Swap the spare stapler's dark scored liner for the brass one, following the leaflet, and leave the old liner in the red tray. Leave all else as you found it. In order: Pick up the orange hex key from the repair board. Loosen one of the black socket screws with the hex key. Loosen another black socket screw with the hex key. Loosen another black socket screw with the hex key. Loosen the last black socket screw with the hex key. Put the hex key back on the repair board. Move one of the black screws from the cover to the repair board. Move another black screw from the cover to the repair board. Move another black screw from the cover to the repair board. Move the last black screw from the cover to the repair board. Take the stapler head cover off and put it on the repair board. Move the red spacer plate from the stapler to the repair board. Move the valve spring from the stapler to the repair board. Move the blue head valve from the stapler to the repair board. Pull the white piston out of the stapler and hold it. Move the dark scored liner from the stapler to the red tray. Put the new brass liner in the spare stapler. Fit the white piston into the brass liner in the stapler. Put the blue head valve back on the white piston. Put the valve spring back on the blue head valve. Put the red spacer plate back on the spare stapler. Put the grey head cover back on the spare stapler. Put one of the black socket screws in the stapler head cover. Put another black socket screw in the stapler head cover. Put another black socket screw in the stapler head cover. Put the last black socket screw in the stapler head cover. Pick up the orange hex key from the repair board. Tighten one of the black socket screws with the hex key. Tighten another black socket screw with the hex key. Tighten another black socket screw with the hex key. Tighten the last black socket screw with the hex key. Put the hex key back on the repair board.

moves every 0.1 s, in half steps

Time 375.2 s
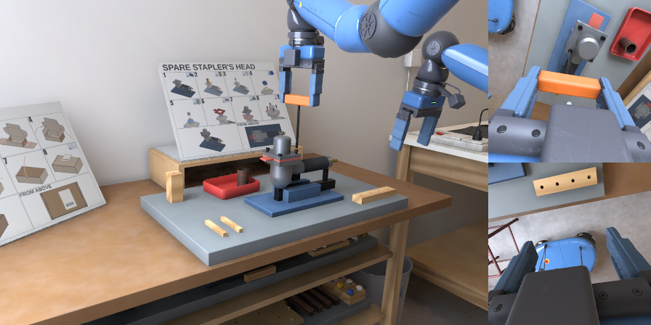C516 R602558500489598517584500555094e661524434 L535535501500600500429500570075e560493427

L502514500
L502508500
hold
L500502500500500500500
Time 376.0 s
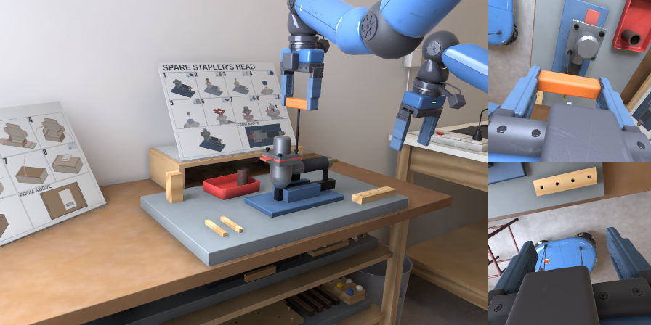C516 R602558500489598517584500555094e661524434 L535536501500600500448500585075e560493427

L500502498500606500500
L500502498500608500500
L500502500500608500500
L500502500500608500500
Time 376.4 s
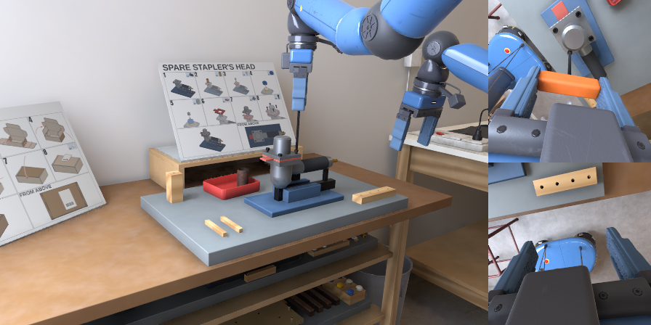C516 R602558500489598517584500555094e661524434 L535536501500600500528500596075e560494426

L500502500500608500500
L500502500500606500500
L500502500500606500500
L500502500500608500500
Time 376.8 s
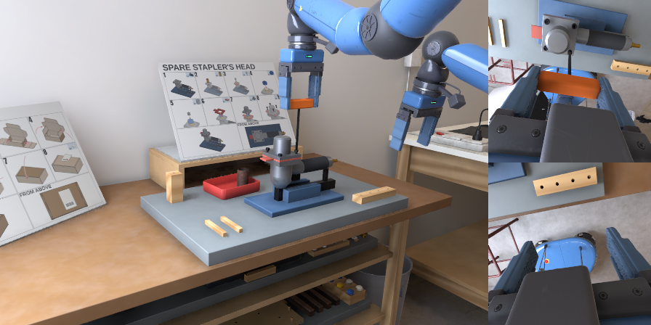C516 R602558500489598517584500555094e661524434 L535536501500600500590500544075e560493426

L500502498500608500500
L500502500500606500500
L500502500500606500500
L500502500500606500500
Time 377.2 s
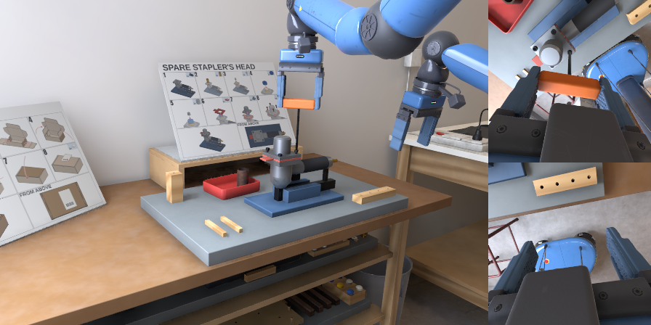C516 R602558500489598517584500555094e661524434 L534536501500600500593500464075e560493426

L500502500500606500500
L500502500500608500500
L500502500500608500500
L500502500500606500500
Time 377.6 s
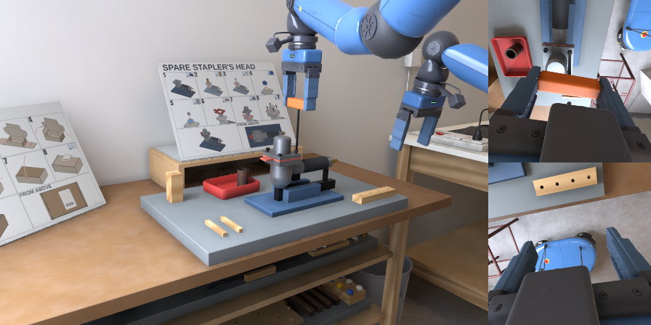C516 R602558500489598517584500555094e661524434 L534536501500600500536500407075e560493427

L500502500500606500500
L500502500500608500500
L500502500500608500500
L500502500500606500500
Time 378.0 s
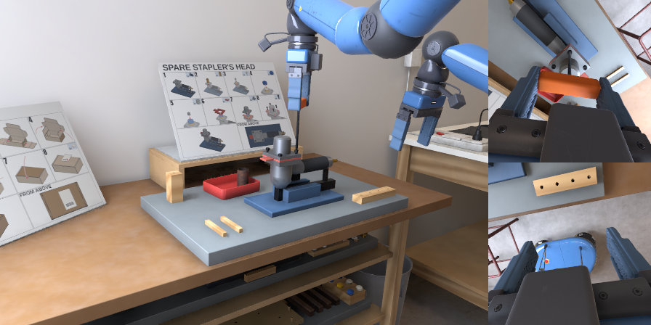C516 R602558500489598517584500555094e661524434 L534536501500600500455500411075e560493427

L502502500500606500500
L502500500500600500500
L500494500500562500500
L500488498500514500500
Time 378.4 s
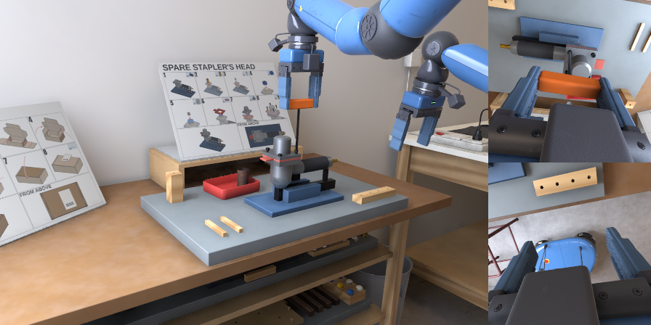C516 R602558500489598517584500555094e661524434 L534536501500600500414500449075e560493427

L500486498500458500500
L500490498500414500500
L502498498500398500500
L500500500500396500500
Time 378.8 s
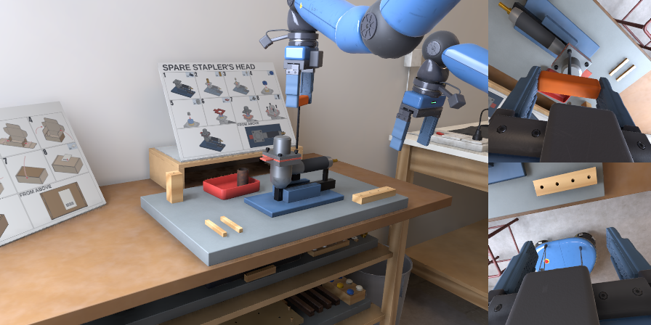C516 R602558500489598517584500555094e661524434 L535535501500600500461500408075e560493427

L500500500500396500500
L500498500500394500500
L500500500500394500500
L502498498500396500500
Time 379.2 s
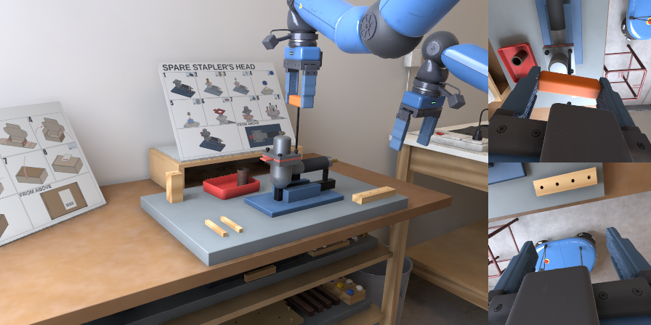C516 R602558500489598517584500555094e661524434 L534535501500600500540500409075e560493427

L502498498500396500500
L502500498500396498500
L500500500500396498500
L500498500500396500500
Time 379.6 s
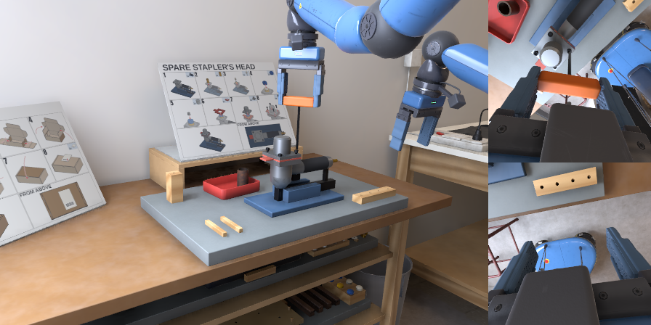C516 R602558500489598517584500555094e661524434 L535535501500600500594500466075e560493427

L500498500500394500500
L502500500500394500500
L502500500500396500500
L502498500500396500500
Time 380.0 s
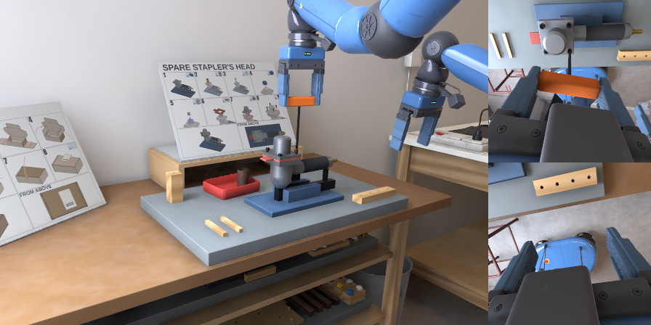C516 R602558500489598517584500555094e661524434 L535535501500600500589500545075e560493427

L500498500500394500500
L500498500500396500500
L500500500500396500500
L500500500502396500500
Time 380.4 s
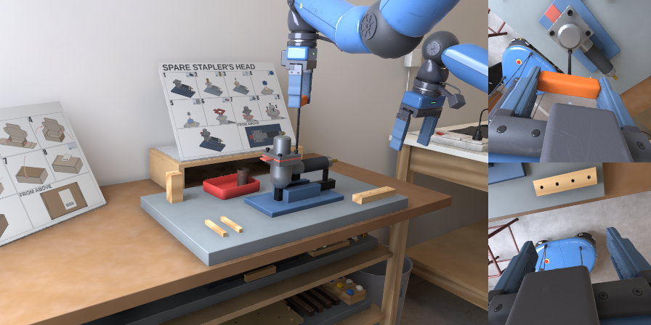C516 R602558500489598517584500555094e661524434 L535535501500600500528500596075e560493427

L500498500502394500500
L500498500500394500500
L500500500500396500500
L500500500500396500500
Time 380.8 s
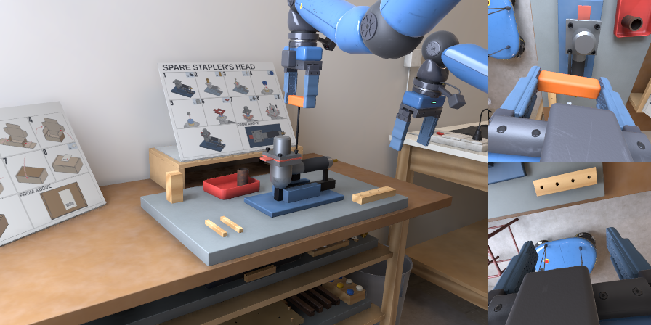C516 R602558500489598517584500555094e661524434 L535535501500600500449500586075e560493427

L500498500500396500500
L500498500500402500500
L500504498500440500500
L500508498
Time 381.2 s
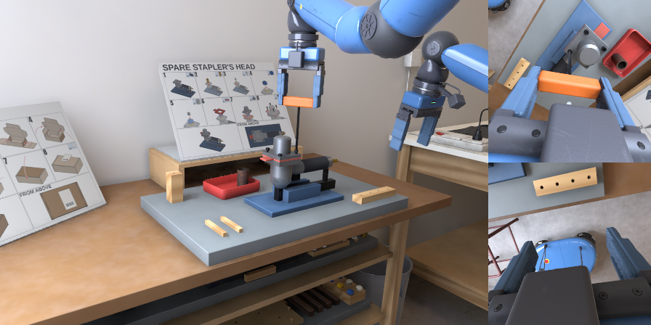C516 R602558500489598517584500555094e661524434 L535535501500600500411500545075e560493427

L500508500500498500500
L500506500
hold
L500502498500500500500
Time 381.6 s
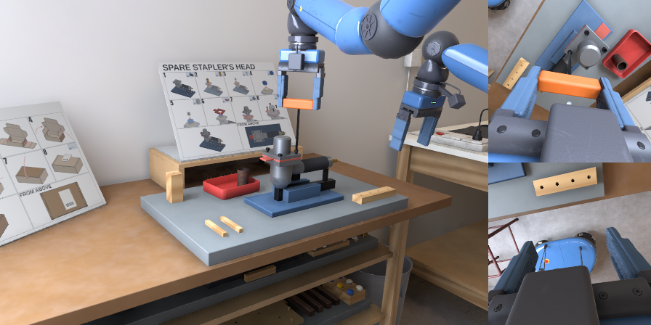C516 R602558500489598517584500555094e661524434 L535536501500600500411500545075e560493427

hold
hold
L500502500500544500500
L502502500500590500500
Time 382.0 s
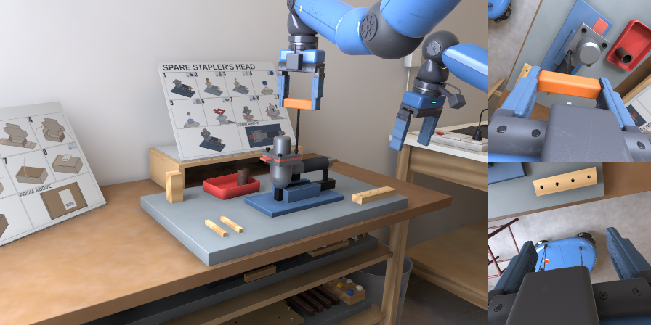C516 R602558500489598517584500555094e661524434 L535536501500600500424500565075e560493427

L502502500500604500500
L500502500500606500500
L500502500500606500500
L500502500500606500500
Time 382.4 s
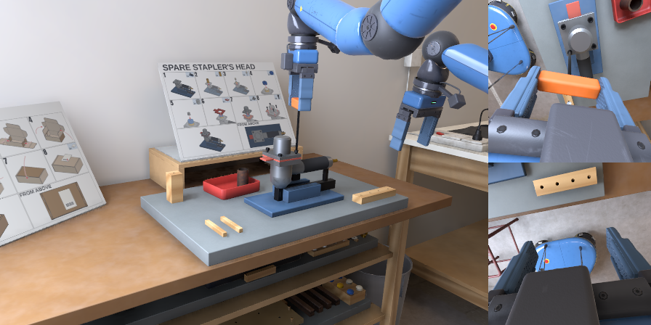C516 R602558500489598517584500555094e661524434 L535536501500600500495500600075e560494426

L500502498500606500500
L500502498500606500500
L500502500500606500500
L500502500498604500500
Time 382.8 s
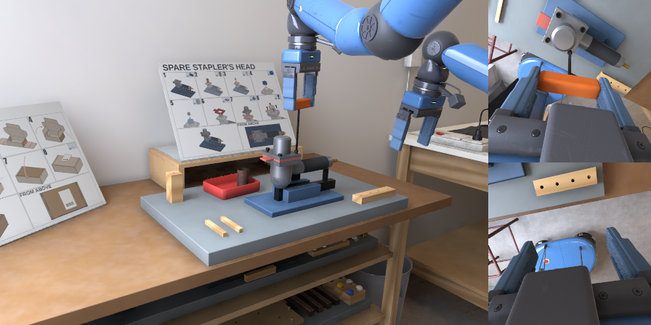C516 R602558500489598517584500555094e661524434 L535536501500600500569500572075e560494426

L500502500500604500500
L500502498500606500500
L500502498500606500500
L500502500500604500500
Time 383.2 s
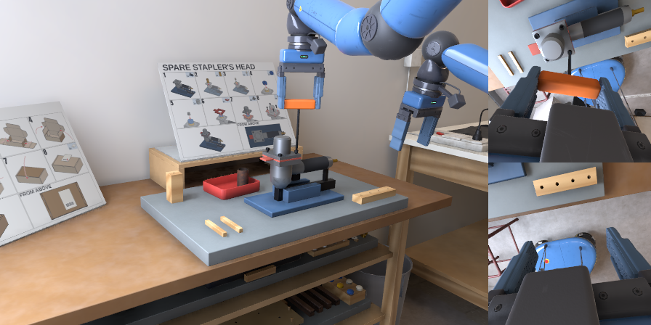C516 R602558500489598517584500555094e661524434 L535536501500600500600500499075e560494426

L500502500500604500500
L500502500500606500500
L500502500500604500500
L500502500500604500500
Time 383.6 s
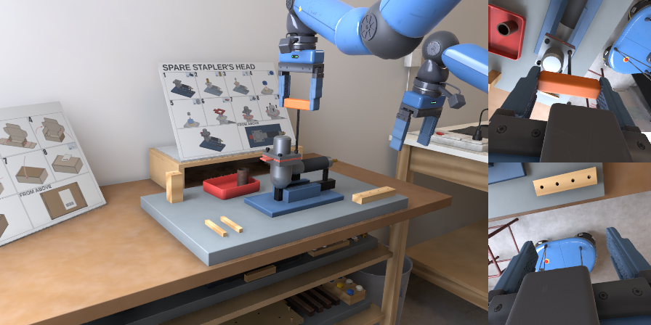C516 R602558500489598517584500555094e661524434 L534536501500600500568500427075e560493426

L502502500500606500500
L502502500500606500500
L500502500500604500500
L500502500500604500500
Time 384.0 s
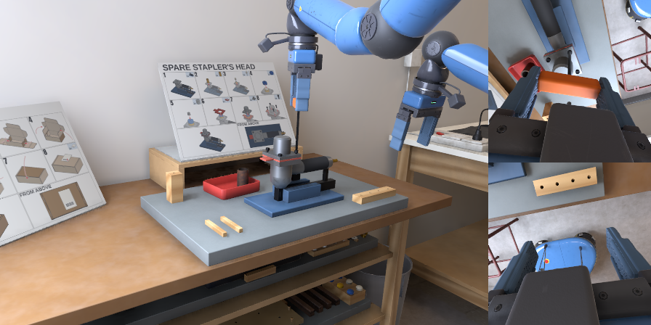C516 R602558500489598517584500555094e661524434 L534536501500600500494500400075e560493427

L500502500500604500500
L502502500500606500500
L502502500500606500500
L500500500500598500500
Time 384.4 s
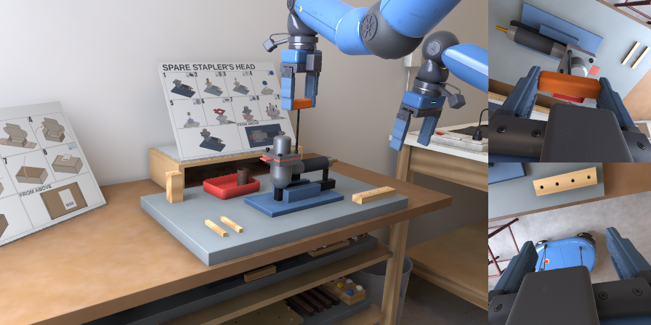C516 R602558500489598517584500555094e661524434 L534537501500600500423500436075e560493427

L500494500500560500500
L500488500500512500500
L500486500500456500500
L500490498500414500500
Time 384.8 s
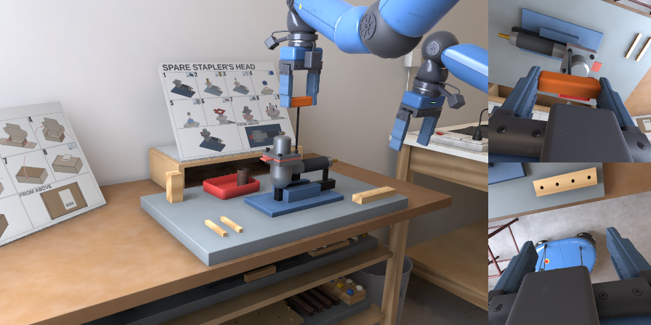C516 R602558500489598517584500555094e661524434 L534535501500600500428500430075e560493427

L502498496500398500500
L502500498500396500500
L500500500500396500500
L500500500500396500500
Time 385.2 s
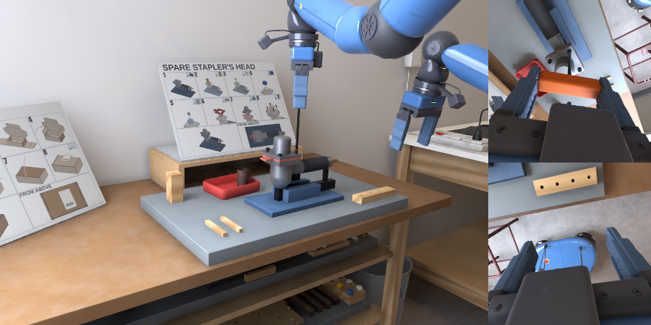C516 R602558500489598517584500555094e661524434 L534535501500600500501500400075e560493427

L500498500500394500500
L500498500500396500500
L502498498500396500500
L502498498500394498500
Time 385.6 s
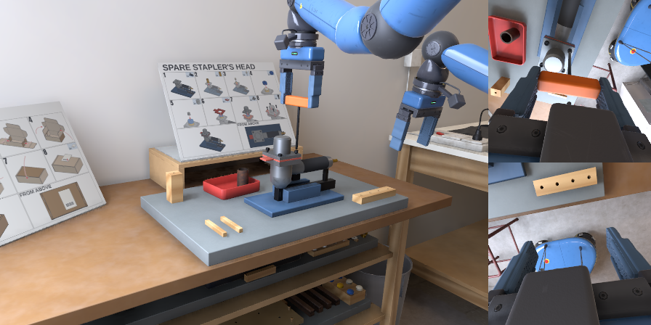C516 R602558500489598517584500555094e661524434 L535535501500600500573500432075e560493427

L502500500500396498500
L500500500500396500500
L500500500500396500500
L500498500500396500500
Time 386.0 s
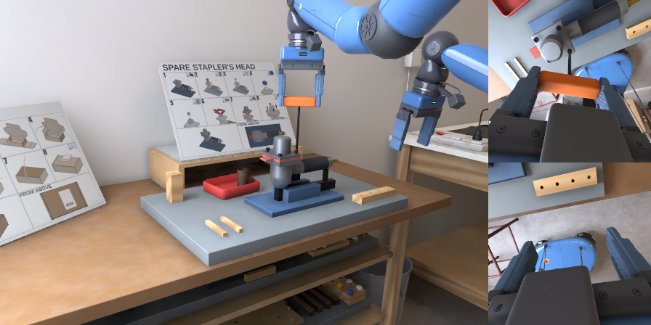C516 R602558500489598517584500555094e661524434 L535535501500600500600500506075e560493427

L500498500500394500500
L502498500500394500500
L502500500500396500500
L500500500500396500500
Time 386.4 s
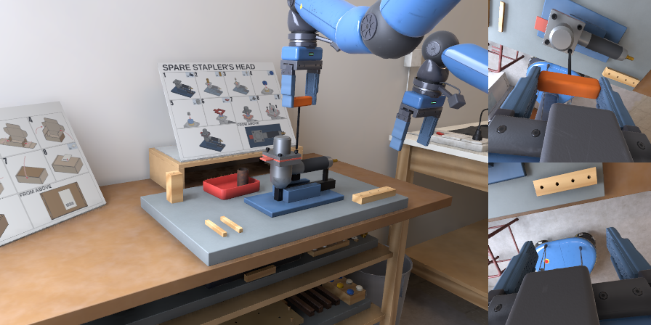C516 R602558500489598517584500555094e661524434 L535535501500600500564500577075e560493427

L500498500500394500500
L500498500502394500500
L500500500502396500500
L500500498500396500500
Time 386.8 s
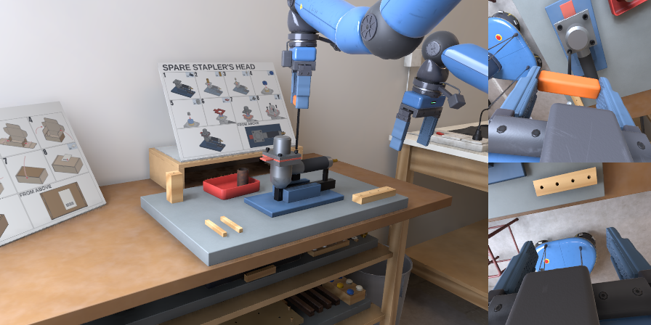C516 R602558500489598517584500555094e661524434 L535535501500600500488500599075e560493427

L500498500500394500500
L500498500500396500500
L500500500500396500500
L500500500500402500500
